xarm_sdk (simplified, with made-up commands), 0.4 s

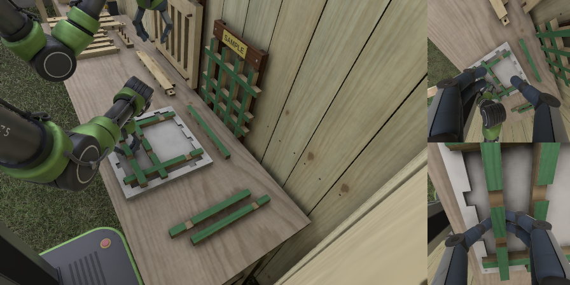R 343 146 36, 3 0 -100, 100 -1 3, 16, tips 0 -17 145, 12 16 146, -12 16 145. L 531 302 343, 0 0 -100, 78 -62 0, 40, tips 0 29 145, 12 -28 147, -12 -28 147. Base. Camera 228 -459 721, 43 53 -73, 84 -53 11
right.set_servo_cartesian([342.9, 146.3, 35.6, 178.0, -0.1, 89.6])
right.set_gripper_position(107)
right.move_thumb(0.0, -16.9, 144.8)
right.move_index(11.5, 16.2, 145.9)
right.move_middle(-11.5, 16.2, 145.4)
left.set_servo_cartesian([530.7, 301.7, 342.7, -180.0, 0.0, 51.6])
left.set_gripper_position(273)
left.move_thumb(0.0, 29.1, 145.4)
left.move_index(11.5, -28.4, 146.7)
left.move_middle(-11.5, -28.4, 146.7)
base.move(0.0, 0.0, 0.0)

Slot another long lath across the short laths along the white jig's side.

right.set_servo_cartesian([345.2, 146.3, 34.2, 177.9, 0.0, 89.5])
right.set_gripper_position(9)
right.move_thumb(0.0, 1.9, 137.4)
right.move_index(11.5, 0.3, 139.8)
right.move_middle(-11.5, 0.1, 139.2)
left.set_servo_cartesian([531.3, 301.8, 342.6, -179.9, -0.1, 51.6])
left.move_thumb(0.0, 30.1, 145.3)
left.move_index(11.5, -28.5, 146.2)
left.move_middle(-11.5, -28.5, 146.2)
base.move(0.1, 0.0, 0.0)
